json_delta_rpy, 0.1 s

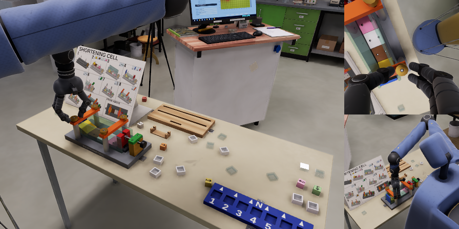R 515 -70 139, -3 2 -100, -88 47 3, 32, tips 0 -28 176, 15 27 178, -15 27 178. Base. Camera -103 -865 727, 75 40 -53, 48 -88 2

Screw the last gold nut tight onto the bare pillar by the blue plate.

{"arm": {"rotation": {"roll": 0.1, "pitch": 0.0, "yaw": 10.9}}}
